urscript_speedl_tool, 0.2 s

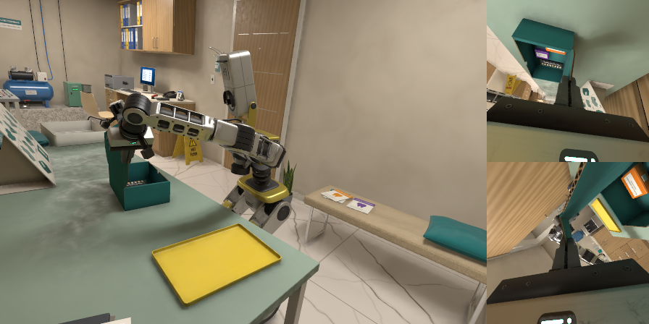R -431 221 990, 38 11 -92, 37 89 26, 2. L -327 280 769, -35 81 47, -81 -1 -59, 2. Base. Camera 476, 3 31 95, 100 -10 0

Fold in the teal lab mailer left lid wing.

speedl(in_tool([0.019, 0.099, 0.002, 0.54, -0.01, -2.00]), a=5) # right
rq_move(254) # right
speedl(in_tool([0.000, 0.000, 0.000, 0.00, 0.00, 0.00]), a=5) # left
rq_move(255) # left
set_base([0.000, 0.000, 0.00])
